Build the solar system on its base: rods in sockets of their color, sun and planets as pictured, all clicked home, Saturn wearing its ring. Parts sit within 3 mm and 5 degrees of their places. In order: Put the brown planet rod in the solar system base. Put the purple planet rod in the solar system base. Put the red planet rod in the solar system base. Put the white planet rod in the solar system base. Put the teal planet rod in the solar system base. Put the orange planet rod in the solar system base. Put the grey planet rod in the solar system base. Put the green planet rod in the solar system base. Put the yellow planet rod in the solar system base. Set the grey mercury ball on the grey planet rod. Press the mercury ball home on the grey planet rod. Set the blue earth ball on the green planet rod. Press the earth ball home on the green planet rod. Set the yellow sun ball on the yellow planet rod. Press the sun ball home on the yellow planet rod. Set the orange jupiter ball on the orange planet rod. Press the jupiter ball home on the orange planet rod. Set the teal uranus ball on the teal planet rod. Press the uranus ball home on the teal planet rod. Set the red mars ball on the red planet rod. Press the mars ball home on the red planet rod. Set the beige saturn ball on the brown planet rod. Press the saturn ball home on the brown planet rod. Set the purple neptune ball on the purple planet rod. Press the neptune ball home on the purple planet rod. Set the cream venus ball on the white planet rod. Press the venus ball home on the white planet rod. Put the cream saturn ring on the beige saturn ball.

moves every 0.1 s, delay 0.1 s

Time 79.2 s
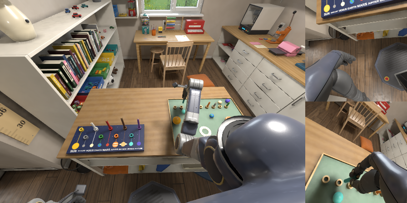C548 R558648393500600500521500598003t515536625i524551626m507556625r490540562l479540556e538627297 L436649240532585458551447432096t515512623i521394624m504394625r487393622l472396602e470626187 E474548

R488498487500497500500
R479497477500494500500
R471495468500491500500
R468495464499490500500
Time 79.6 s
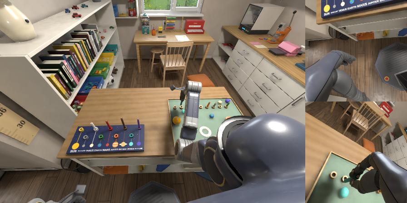C548 R549648383500600500513500599003t515536625i524551626m507556625r490540562l479540556e536631288 L434649241531585457550447431096t515512623i521394624m504394625r487393622l472396602e468626187 E474548

R467495463499490500500
R466495463500490500500
R466496463499490501500
R466496464499489501500
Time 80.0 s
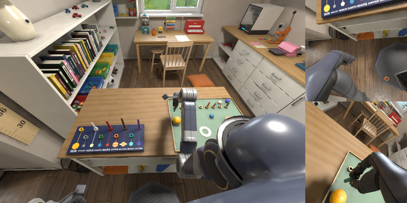C548 R534645367500600500497500600003t515536625i524551626m507556625r490540562l479540556e538634276 L436649240532585458550447432096t515512623i521394624m504394625r487393622l472396602e470626187 E474548

R465495465499489500500
R463495468499489500500i499498499r500501499l500500499
R461495470499489501500
R459495472500489501500
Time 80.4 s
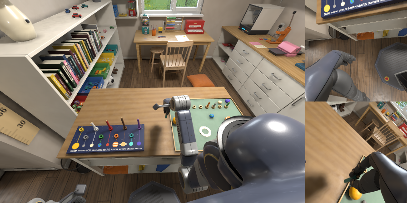C548 R518643353500600499480501598003t515536625i524551626m507556625r490541561l479540555e541635267 L436649240532585458550447432096t515512623i521394624m504394625r487393622l472396602e470626188 E474548

R458495473500489500500
R458495476499489500500
R457494479499488501500
R455494481499488501500
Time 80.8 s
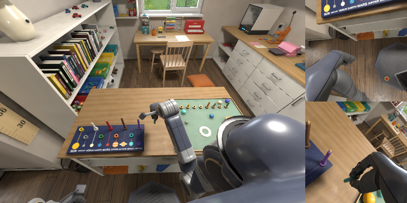C548 R498641342500600498463501593003t515536625i524552626m507556625r490541561l479540555e541635266 L436649240532585458550447432096t515512623i521394624m504394625r487393622l472396602e470626188 E474548

R454495483500488500500
R454495484500489500500
R454495484499489501500
R456499485499489501500
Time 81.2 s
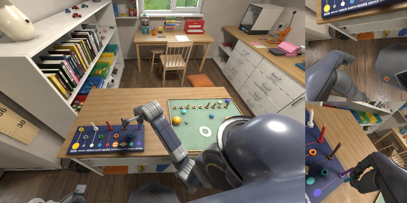C548 R478639335501600498447502585003t515536625i524552626m507556625r490541561l479540555e537635273 L436649240532585458550447432096t515512623i521394624m504394625r487393622l472396602e471626187 E474548

R461505487500490501500
R476510491500493501500
R492513495
R500509498
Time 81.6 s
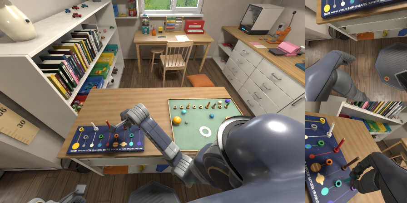C548 R466643331500600497438502579003t515536625i524552626m507556625r490541561l479540555e535634274 L436649240532585458550447432096t515512623i521394624m504394625r487393622l472396602e471626187 E474548

hold
hold
hold
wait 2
R502500500
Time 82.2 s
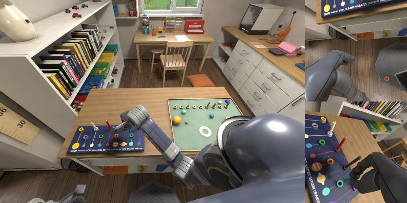C548 R466644331500600497438502579003t515536625i524552626m507556625r490541561l479540555e535634274 L436649240532585458550447432096t515512623i521394624m504394625r487393622l472396602e471626187 E474548

hold
hold
hold
R501506499501500499500
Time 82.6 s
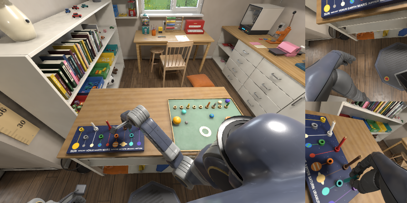C548 R466644331500600497438502579003t515536625i524552626m507556625r490541561l479540555e535634273 L436649240532585458550447432096t515512623i521394624m504394625r487393622l472396602e471626187 E474548

R501514499
R500521498501500499500
R500524498
R501521499
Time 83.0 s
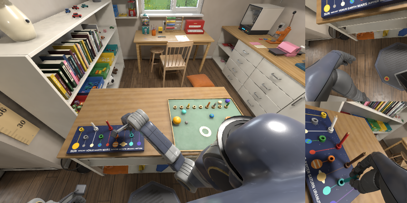C548 R466653331502600499438502579003t515536625i524552626m507556625r490541561l479540555e539635270 L436649240532585458550447432096t515512623i521394624m504394625r487393622l472396602e471626187 E474548

R501516500
R501513500
R501510499
R501506499
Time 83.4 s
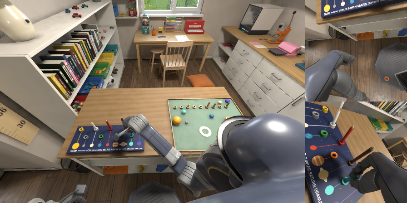C548 R467659331502600499438502579003t515536625i524552626m507556625r490541561l479540555e540635268 L436649240532585458550447432096t515512623i521394624m504394625r487393622l472396602e471626187 E474548

hold
Rt499506498
hold
Rt500504499i500499500m500497499
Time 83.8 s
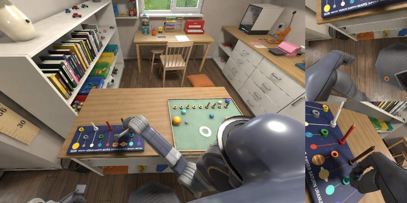C548 R467660331502600499438502579003t515536624i524551626m507556625r490541561l479540555e541635268 L436649240532585458550447432096t515512623i521394624m504394625r487393622l472396602e471626188 E474548

Rt500501500m500499500
Rt501499500i500501500m500501500
Rt500498500i500504501m500502500
Rt500497500i500505500m500503500
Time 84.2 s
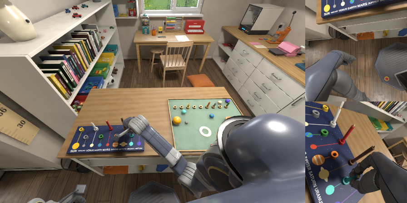C548 R467660331502600499438502579006t515534625i524553626m507558626r490541561l479540555e541635267 L436649240532585458550447432096t515512623i521394624m504394625r487393622l472396602e471626188 E474548

Rt500496500i501507501m500504500
Rt500491500i499512499m500509500r500500502l500500502
Rt500494500r500499503
Ri499507499m500505500
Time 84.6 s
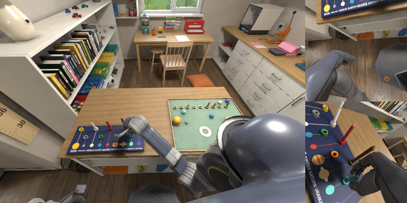C548 R467660331502600499438502579023t515527625i524564626m507566626r490541562l478540556e541635267 L436649240532585458550447432096t515512623i521394624m504394625r487393622l472396602e471626187 E474548

Rr500499503l500500502
Rr500500502
Rr500500502
R500498499l500500501
R501491499
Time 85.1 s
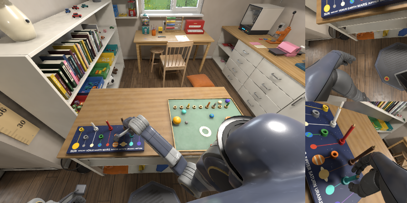C548 R467659331502600499438502579026t515526625i523567626m507567626r490540566l478540558e541635268 L436649240532585458550447432096t515512623i521394624m504394625r487393622l472396602e471626187 E474548

R502481500
R507468502501501500500l501499501
R515458506501503500500
R527462511500507500500
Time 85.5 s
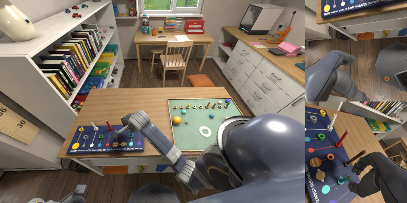C548 R470646332501600500440501580026t515526625i523567626m507567626r490540566l479539560e538635271 L436649240532585458550447432096t515512623i521394624m504394625r487393622l472396602e471626187 E474548

R538473516500510500500i500501500
R545486519500511500500
R548496520500511500500
R549502520500512499500
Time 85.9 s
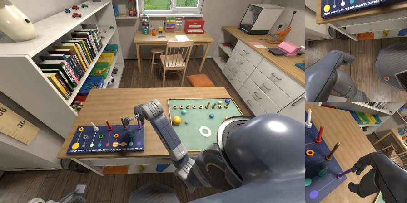C548 R489639341501600499454501589026t515526625i523567626m507567626r490540566l479539560e539635270 L436649240532585458550447432096t515512623i521394624m504394625r487393622l472396602e471626187 E474548

R549503520500512499500
R549504520500512500500
R549504521500512500500
R549504521501512500500
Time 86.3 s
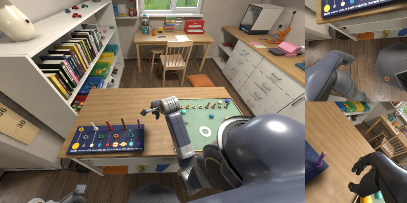C548 R510641350501600499471502596026t515526625i523568626m507567626r490540566l479539560e540635269 L436649240532585458550447432096t515512623i521394624m504394625r487393622l472396602e470626187 E474548

R548504520501512500500
R549504520500512499500
R549503521501512499500
R548503520501512500500
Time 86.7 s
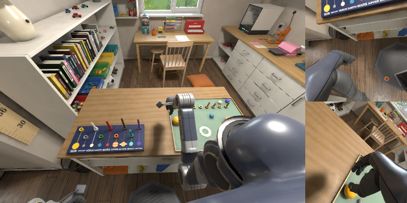C548 R532643360501600499490501599026t515526625i523568626m507567626r490540566l479539560e539635272 L436649240532585458550447432096t515512623i521394624m504394625r487393622l472396602e470626187 E474548

R548503520500512500500
R549503520500512500500
R549503520501512499500
R548504520501512499500
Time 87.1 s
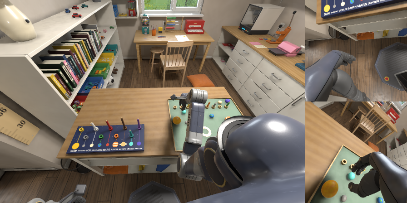C548 R554645370500600499508501600026t515526625i523568626m507567626r490540566l479539560e539633280 L436649240532585458551447432096t515512623i521394624m504394625r487393622l472396602e470626187 E474548

R548504520501512500500
R548503520501512500500
R548503520501512499500
R549503520501512499500
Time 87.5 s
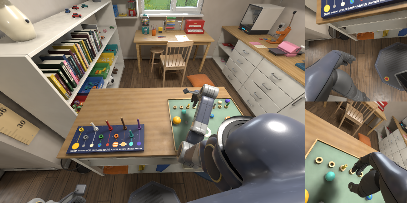C548 R576647380500600500527500596026t515526625i523568626m507567626r490540566l479539560e541630292 L436649240532585458551447432096t515512623i521394624m504394625r487393622l472396602e470626187 E474548

R548503520501512500500
R548503520500512500500
R548503520500512499500
R546506520501512499500
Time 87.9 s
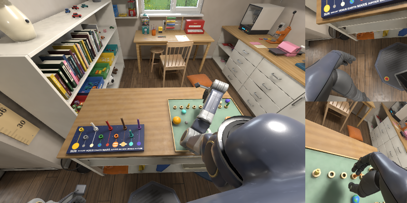C548 R597649389500600499544501590026t515526625i523568626m507567626r490540566l479539560e547623305 L436649240532585458551447432096t515512623i521394624m504394625r487393622l472396602e470626187 E474548

R540510517501510499500
R525514510501506499500
R510516504501503499500
R502510500
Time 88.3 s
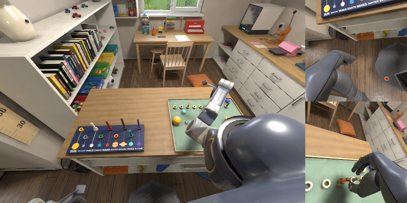C548 R610656393500600500554500584026t515526625i523568626m507567626r490540566l479539560e552619309 L434649241531585457550447431096t515512623i521394624m504394625r487393622l472396602e468626187 E474548

R499502499
hold
hold
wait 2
R498499498
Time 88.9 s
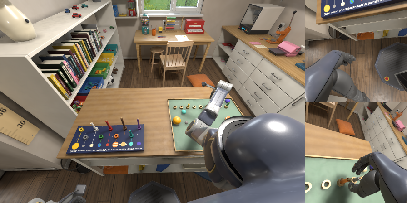C548 R610656395501600500553500585026t515526625i523568626m507567626r490540566l479539560e552619310 L436649240532585458551447432096t515512623i521394624m504394625r487393622l472396602e470626187 E474548

hold
hold
R499498499
hold
hold
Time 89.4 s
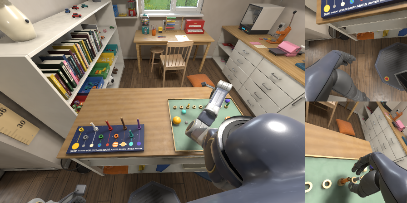C548 R609656394501600500553500585026t515526625i523568626m507567626r490540566l479539560e552619309 L436649240532585458551447432096t515512623i521394624m504394625r487393622l472396602e470626187 E474548

R500506498
R500513498500500501500
R500517498
R500518498
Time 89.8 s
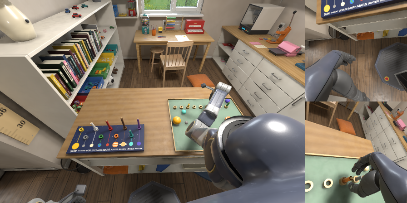C548 R609661394500600500553500585026t515526625i523568626m507567626r490540566l479539560e552619309 L436649240532585458551447432096t515512623i521394624m504394625r487393622l472396602e470626187 E474548

R500517498
R500513499
R500506499
hold
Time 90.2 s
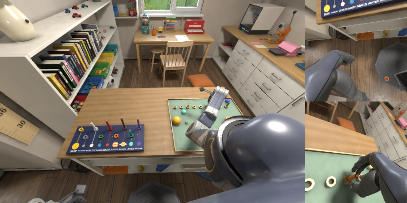C548 R609667394500600500553500585026t515526625i523568626m507567626r490540566l479539560e553620308 L436649240532585458551447432096t515512623i521394624m504394625r487393622l472396602e470626187 E474548

hold
Rt500505500i500494500m500495500
Rt500506500m500494500
Rt500506500i500493500m500494500
Rt500505500i500493500m500494500
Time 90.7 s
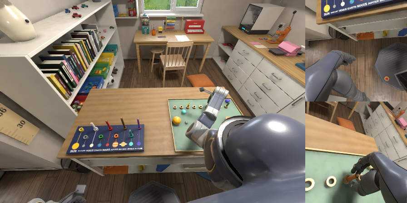C548 R609667394500600500553500585015t515531625i524562626m507562626r490540566l479539560e553620308 L436649240532585458551447432096t515512623i521394624m504394625r487393622l472396602e470626187 E474548

Rt500505500i500493500m500494500
Rt500505499i500493499m500493499
Rt500505499i500493499m500493499
Rt500503499i500498499m499498499
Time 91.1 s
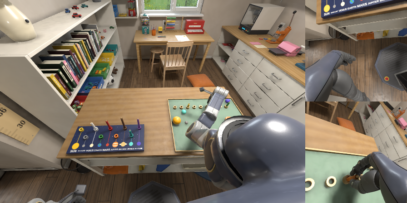C548 R609667394500600500553500585005t515535625i524555626m507555626r490540566l479539560e553620308 L436649240532585458551447432096t515512623i521394624m504394625r487393622l472396602e470626187 E474548

R499498499t501506498i499498499m499498498r500500498l500500498
R499492499r500500497
R500483499m500498499l500500497
R500473499t500504499r500500497
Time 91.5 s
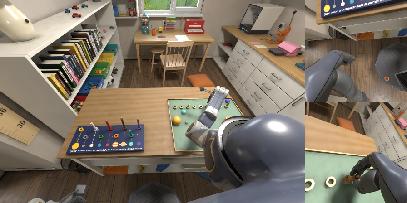C548 R609663394500600500553500585005t515536624i524555626m506556625r490540564l479539557e552620308 L436649240532585458551447432096t515512623i521394624m504394625r487393622l472396602e470626187 E474548

R500467498
R499471498i500497499r500501498l500501498
R499478499
R500488499
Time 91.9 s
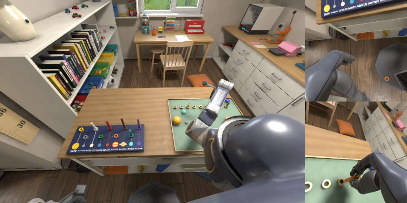C548 R609651394500600500553500585005t515536624i524555626m506556625r490541561l478540555e552618310 L436649240532585458551447432096t515512623i521394624m504394625r487393622l472396602e470626187 E474548

R500496499
hold
hold
R493498495500499500500
R484497490500497500500
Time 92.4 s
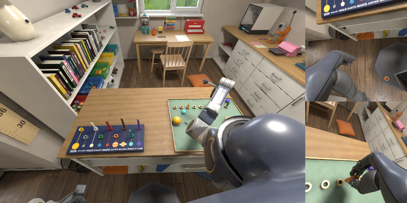C548 R609651394500600500553500585005t515536624i524555626m506556626r490541561l479540555e552619310 L436649240532585458551447432096t515512623i521394624m504394625r487393622l472396602e470626187 E474548

R472496483500494500500
R463495478500491500500
R458495475500490500500
R456495474500490501500
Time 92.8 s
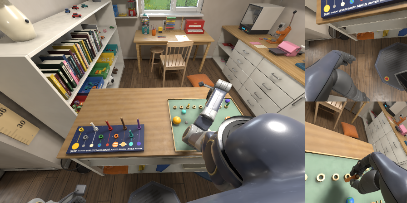C548 R596650385500600500545500589005t515536624i524555626m506556626r490541561l479540555e544626299 L434649241531585457550447431096t515512623i521394624m504394625r487393622l472396602e468626188 E474548

R455496473500490501500
R456496474500490500500
R456495474499490500500
R455495474499490501500
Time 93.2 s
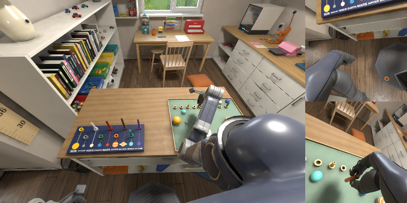C548 R576647375501600500530499595005t515536624i524555626m506556626r490541561l479540555e541632286 L436649240532585458551447432096t515512623i521394624m504394625r487393622l472396602e470626187 E474548

R455495474500490501500
R456495475500490501500
R456496475499490501500
R455496476499490500500
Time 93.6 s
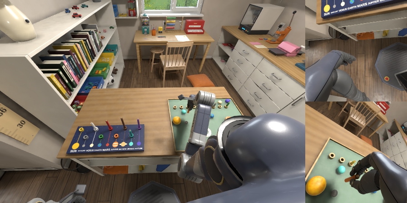C548 R557645364500600500515500599005t515536624i524555626m506556626r490541561l479540555e540635273 L436649240532585458550447432096t515512623i521394624m504394625r487393622l472396602e470626187 E474548

R454495478500489500500
R454495479500489501500
R454495479499490501500
R454495480499490500500
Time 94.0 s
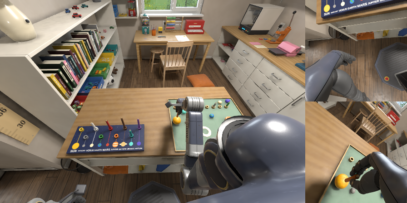C548 R536643354500600500498500600005t515536624i524555626m506556626r490541561l479540555e541635264 L436649240532585458550447432096t515512623i521394624m504394625r487393622l472396602e470626187 E474548

R453495482500490500500
R453496483500490501500
R453495484500489501500
R452495485500489500500
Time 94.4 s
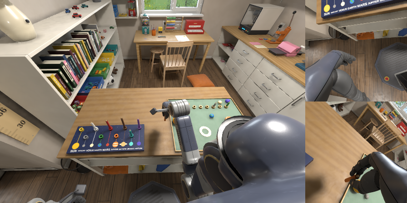C548 R515642346500600500483500598005t515536624i524555626m506556626r490541561l479540555e543635263 L436649240532585458550447432096t515512623i521394624m504394625r487393622l472396602e470626187 E474548

R452495486500489500500
R452495487500489501500
R452495488500490501500
R451495488499490500500
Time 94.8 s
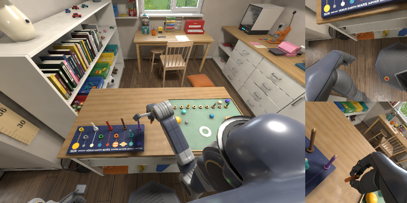C548 R493639340500600500466500594005t515536624i524555626m506556626r490541561l479540555e540635269 L436649240532585458550447432096t515512623i521394624m504394625r487393622l472396602e470626187 E474548

R451495489499489500500
R451495490500489501500
R451495489500489501500
R452495489500490501500
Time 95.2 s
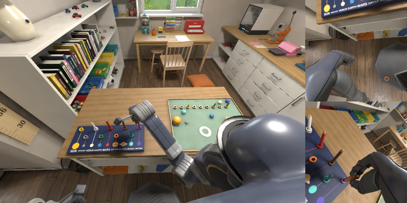C548 R471638336500600499451501587005t515536624i524555626m506556626r490541561l479540555e532633278 L436649240532585458550447432096t515512623i521394624m504394625r487393622l472396602e471626187 E474548

R452495489500490500500
R453498490500489500500
R459509491500491501500
R467521492500493501500
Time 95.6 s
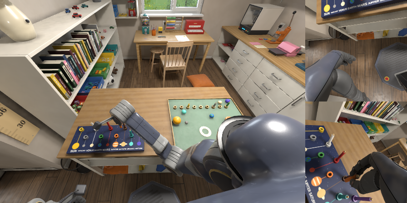C548 R449637331501600499438501578005t515536624i524555626m506556626r490541561l479540555e523630284 L436649240532585458550447432096t515512623i521394624m504394625r487393622l472396602e471626187 E474548

R482523496501496501500
R495518499
R501510499500500501500
hold
